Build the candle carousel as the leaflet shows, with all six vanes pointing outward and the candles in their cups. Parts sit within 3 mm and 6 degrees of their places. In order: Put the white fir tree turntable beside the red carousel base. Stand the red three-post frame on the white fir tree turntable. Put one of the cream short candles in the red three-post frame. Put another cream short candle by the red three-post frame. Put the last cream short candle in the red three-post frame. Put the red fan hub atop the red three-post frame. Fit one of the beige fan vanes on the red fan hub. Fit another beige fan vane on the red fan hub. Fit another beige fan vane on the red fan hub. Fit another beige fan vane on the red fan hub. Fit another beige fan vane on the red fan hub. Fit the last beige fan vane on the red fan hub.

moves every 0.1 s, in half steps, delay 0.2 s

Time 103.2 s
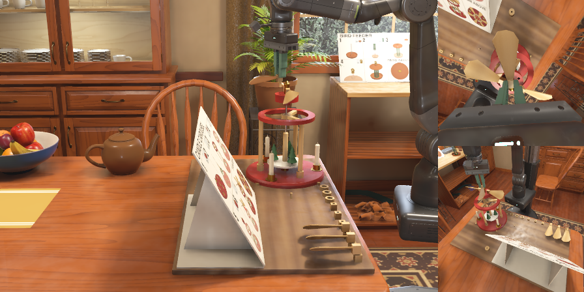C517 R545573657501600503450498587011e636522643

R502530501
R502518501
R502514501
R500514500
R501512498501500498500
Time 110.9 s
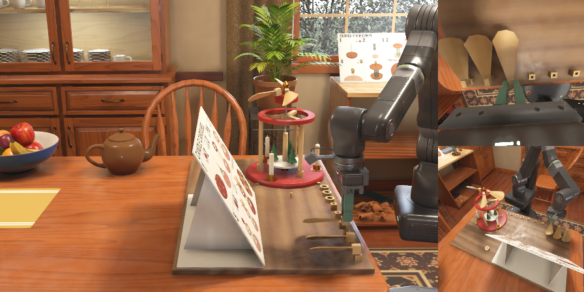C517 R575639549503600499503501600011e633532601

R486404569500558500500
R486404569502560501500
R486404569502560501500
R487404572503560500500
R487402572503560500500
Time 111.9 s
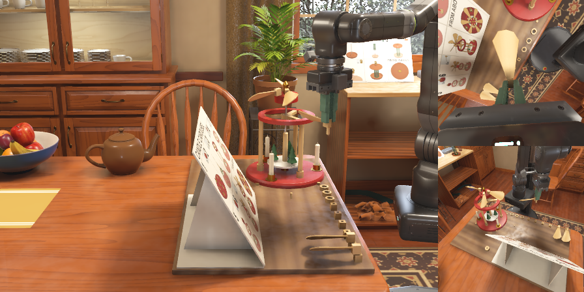C517 R568587584501600499588499547011e648520629

R483438597503564500500
R481464610501564498500
R484484617501562498500
R486496621503560500500
R484502623503558500500
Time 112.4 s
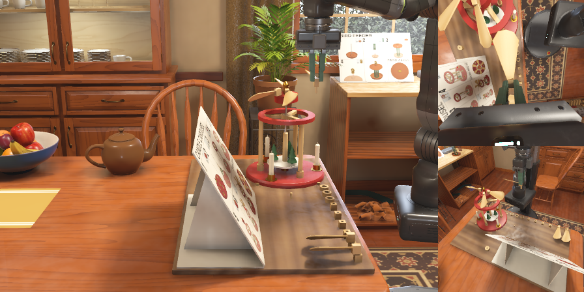C517 R563567609501600500599499488011e651519636

R483504621503558500500
R483504621503560500500
R484506620503558500500
R484514613501554498500
R486522597501548498500
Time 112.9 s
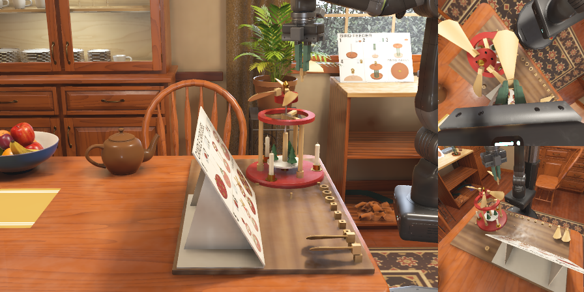C517 R559566643502600499577498436011e650519642

R491530560503530500500
R498534523502510501500
R500524503
R501510498
hold
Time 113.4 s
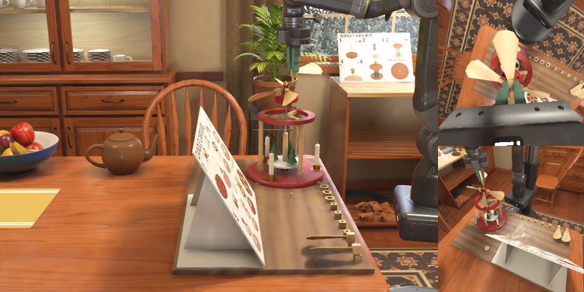C517 R556572663503600499550498413011e645519645

R503502500500500500500
R503504500
R503520500
R502536501502502501500
R502532501
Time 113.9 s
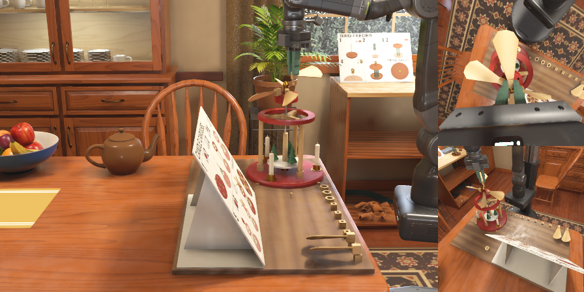C517 R556573663503600499550498413011e645519645

R503520500
R503514500
R503514500499500502500
R503514502498500506500
R505514504497500508500
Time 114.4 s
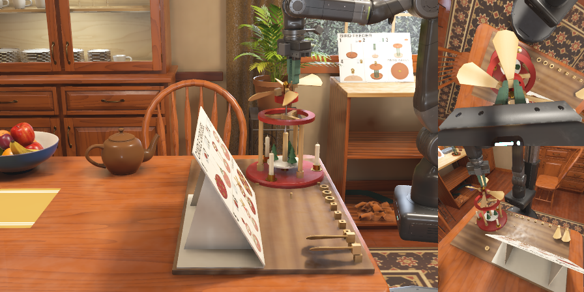C517 R556580663502600500549499413011e646519645

R506514502495500506500
R505512504495498506500
R503510502496498505500
R502508501499500504500
R503506500
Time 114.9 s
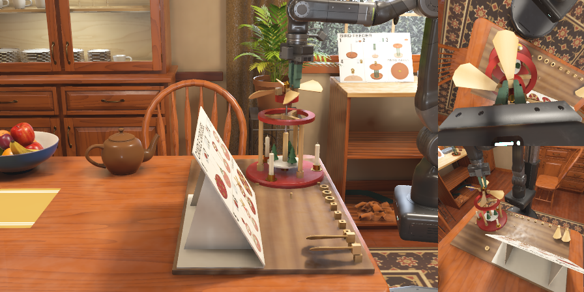C517 R557583664496600496550499413011e649519645

hold
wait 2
R500502500500500500510
R500502500500500500503
hold
hold
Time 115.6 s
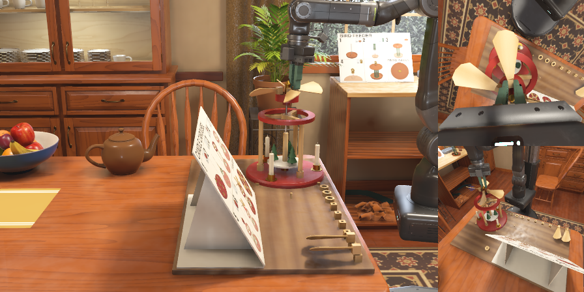C517 R557584664495600496550499413011e650518645

hold
hold
hold
hold
hold
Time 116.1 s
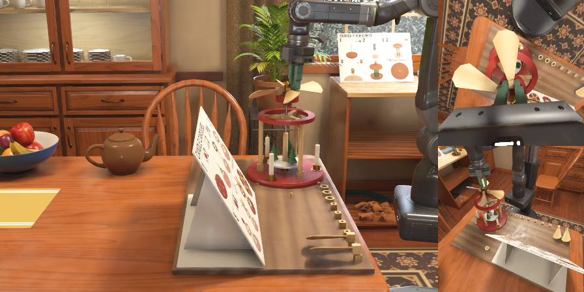C517 R557584664495600496550499413014e650518645

R503486500
R503470500500498500500
R504454488500484500500
R503446470500466500514
R504466431500452500500
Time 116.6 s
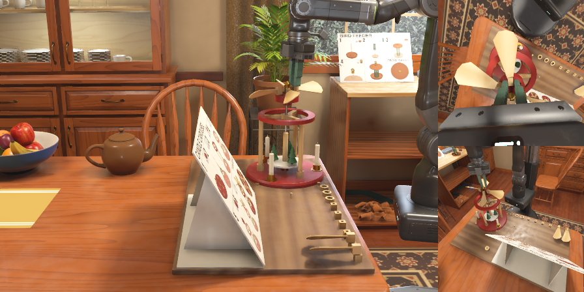C517 R557579664495600496552499414014e651518645

R505492395501444498500
R509504380501442498500
R510508378501442498500
R509512380500440500500
R510520381500438500500
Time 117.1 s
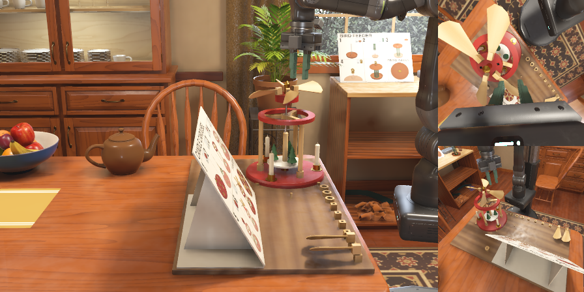C517 R558573643498600496583499444028e652518642

R514536386500440500500
R516552390500440500500
R519562397500440500500
R519568400500440500500
R521570401500440500500
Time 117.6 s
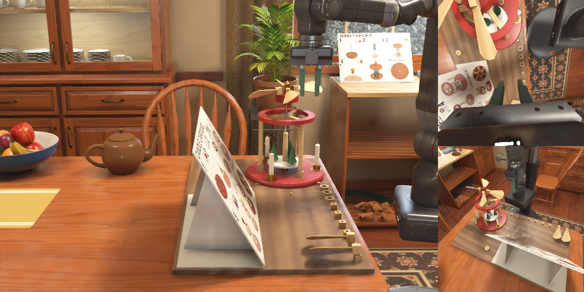C517 R561581611500600497600500499028e650519637

R521570401500440500500
R519570403500442500500
R519570403499442502500
R519570403499440502500
R519570403499440502500
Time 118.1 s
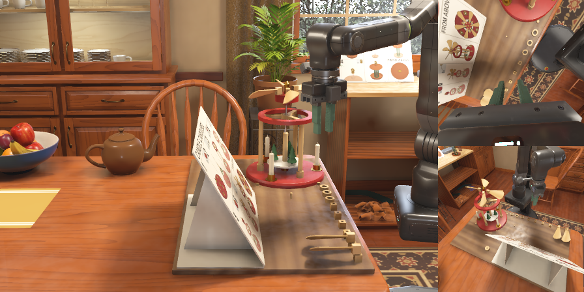C517 R566599583502600499585499553028e645521626

R519570403499442502500
R519568403499442502500
R519568403499440502500
R518570404500442500500
R516574415498450499500
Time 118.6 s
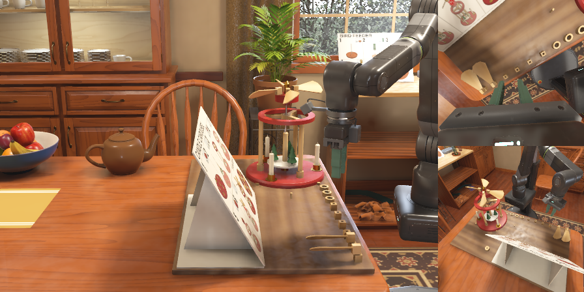C517 R571618555501600500542499591028e638527610

R514576433497460498500
R510562463497476498500
R504542488497492498500
R500522500498498499500
hold
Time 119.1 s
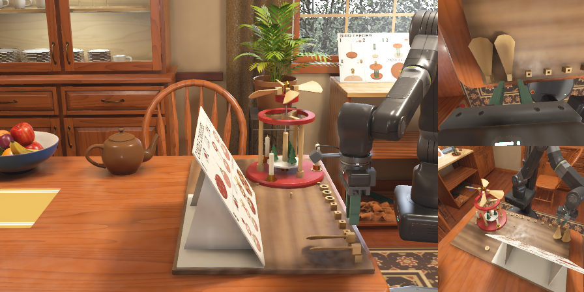C517 R575638534502600500501500600028e632537592

hold
R502500501
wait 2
R502512501
R502524501501500498500
R502528501
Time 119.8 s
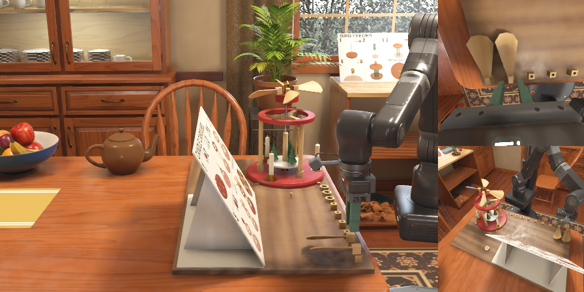C517 R575639534502600500500500600028e632537592

R500524500
R502514501
hold
hold
R500500503500500500472
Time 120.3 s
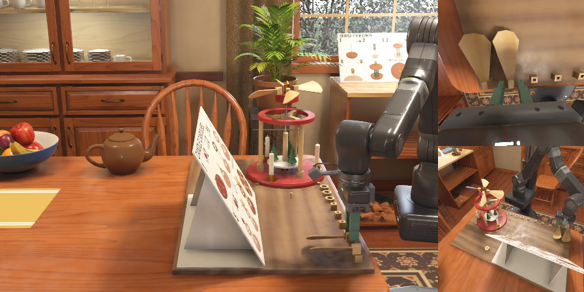C517 R575645534503600501500499600028e630539590

hold
hold
R500502500
hold
hold
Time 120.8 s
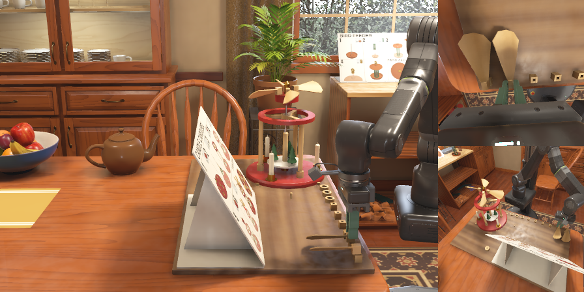C517 R575645534503600501500499600011e630539590

R500488500
R500472503
R498456513499502502500
R494446528499504502500
R491432553500506500500
R487422575500510500500
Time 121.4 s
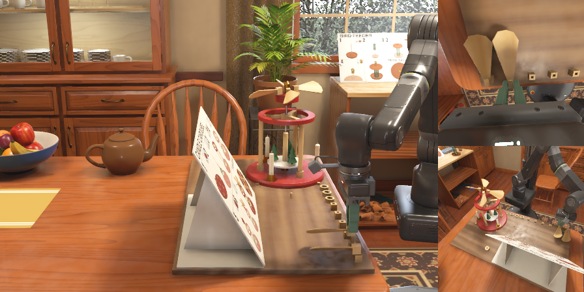C517 R575639535503600500501500600011e632537592

R486418584501512498500
R486418584501512498500
R486418584503510500500
R486416587502510501500
R484416585500512500500
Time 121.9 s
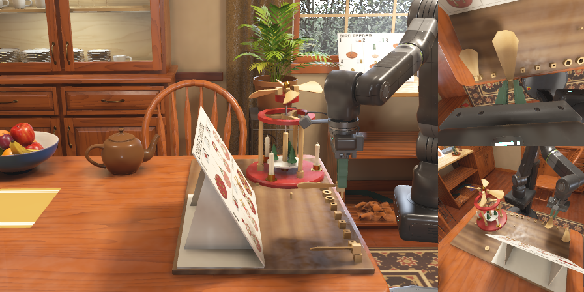C517 R571618554503600500510500599011e637527609

R484418585501512498500
R486418584503510500500
R486416584502510501500
R486416584500512500500
R484418585501512498500
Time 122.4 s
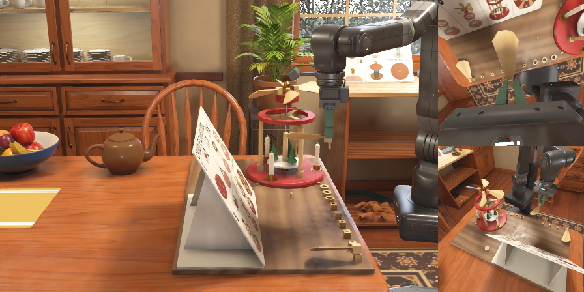C517 R567594577503600500520500598011e644521624

R483422587503512500500
R482426591502512501500
R479442599500512500500
R475462608501510498500
R470482612503510500500
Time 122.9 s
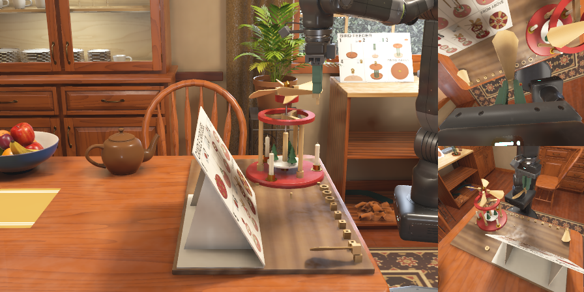C517 R563572601503600500531499595011e648519633

R467496615502512501500
R466502617502512501500
R466504617502510501500
R467504615503510500500
R466504614503512500500
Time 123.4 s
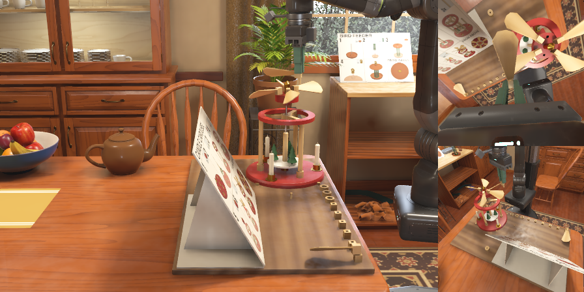C517 R554566635503600499542499591011e643520640

R469514606502510501500
R475526588500508500500
R486534552
R496536519502502501500
R502522501
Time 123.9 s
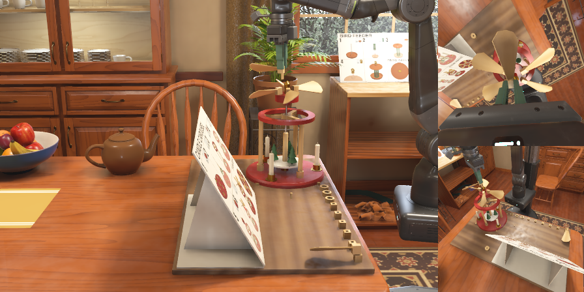C517 R546569663504600499551499586011e634522645

R501508498
hold
hold
hold
hold
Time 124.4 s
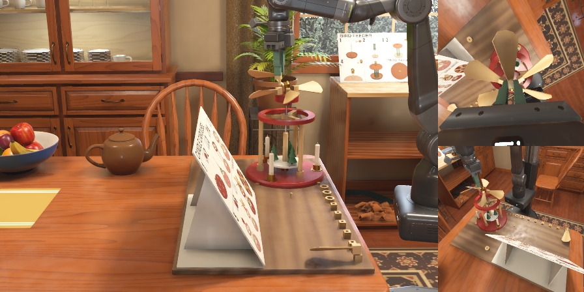C517 R545573664503600500551499586011e634522645

hold
R504500498
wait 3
R502520501
R500538503
R500534503
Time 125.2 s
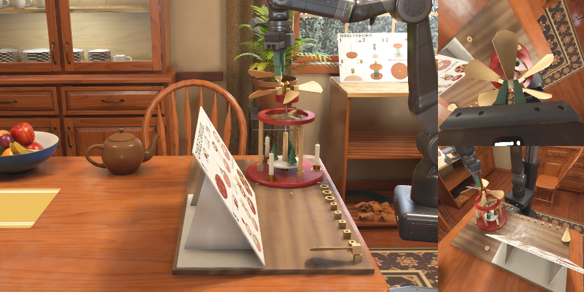C517 R546574664503600500551499586011e634522645

R502520501
R502512501
R502512501
R500512500
R500512500498500499500
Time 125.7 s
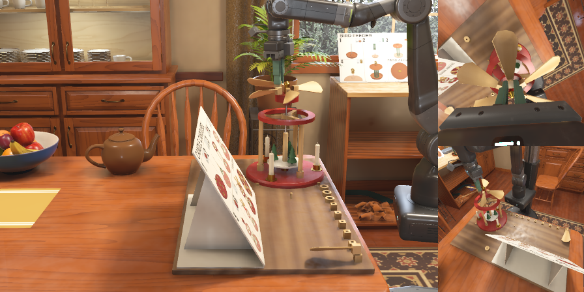C517 R545580664503600500551499586011e634522645

R500514500500500497500
R500514500500500497500
R500510500
R502506501
hold
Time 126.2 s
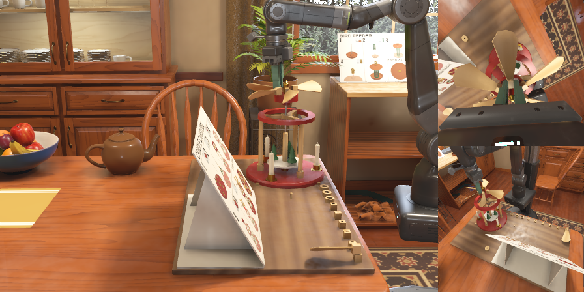C517 R545584664505600499551498586011e632523646

hold
R501502498498500499510
R501502498498500499503
R502502501
hold
hold
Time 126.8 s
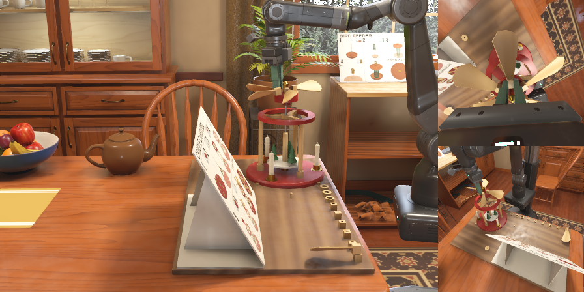C517 R545584664506600498551499586014e632523646

hold
hold
hold
R502486501
R501468498502498501500
R507452488502496501500
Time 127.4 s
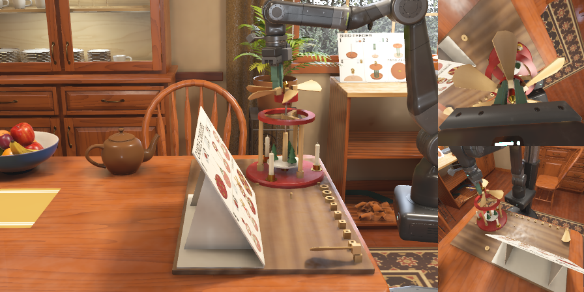C517 R545584664506600498551499586014e632523646

R511446471500494500514
R523464435500492500500
R536492400500490500500
R541504384499488502500
R540506385499488502500
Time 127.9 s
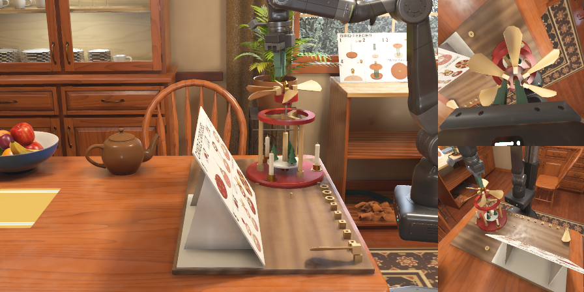C517 R547573657505600499547498588026e635522644

R538508384499490502500
R535514384499490502500
R533526388500490500500
R527540389499488502500
R522552392499488502500
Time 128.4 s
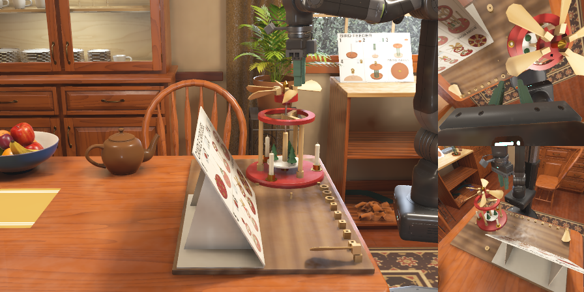C517 R557575625504600500537499593028e646519638

R520560395499490502500
R520564395497490500500
R520564395497488500500
R517564396499488502500
R517564396499490502500
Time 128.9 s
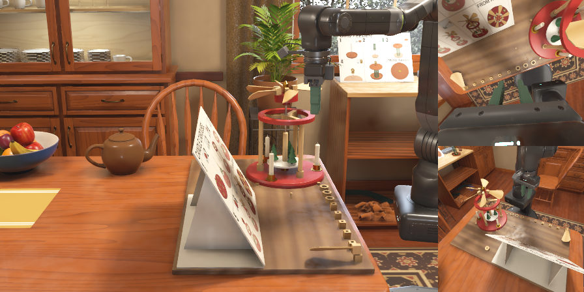C517 R564590592503600501526499596028e645521628

R519564397499490502500
R519564397499488502500
R517564396497488500500
R517562396497490500500
R519564397499490502500
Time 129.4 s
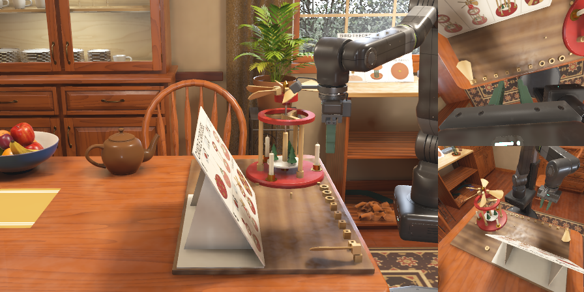C517 R568605565501600501517498599028e640524617

R517564396499490502500
R517564396497488500500
R516564400497488500500
R515568412498490499500
R513572428498494499500
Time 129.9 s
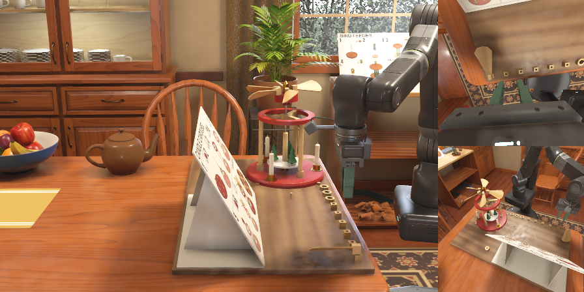C517 R572622536501600501506499600028e634534597

R509560457497496498500
R503542485498498496500
R500522500
hold
hold
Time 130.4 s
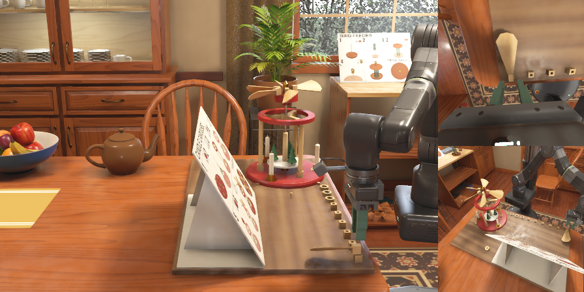C517 R575638520503600500500500600028e631543584

hold
hold
hold
R499502504
hold
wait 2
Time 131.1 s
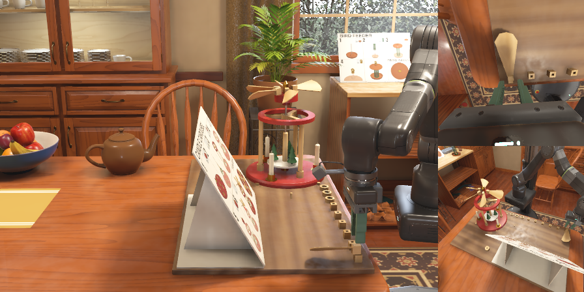C517 R575639520503600500501500600028e630544583

R500510500
R501522498
R503528500499500502500
R502524501
R500514503
hold
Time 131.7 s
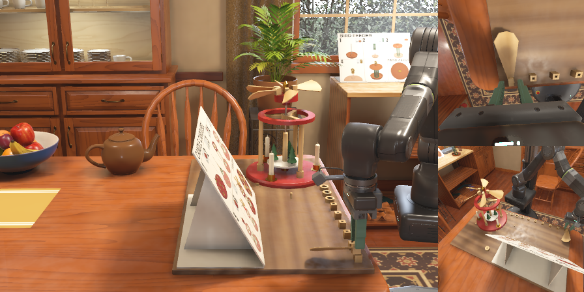C517 R575643520503600500501500600028e630545582

hold
R502500501500500500472
hold
hold
hold
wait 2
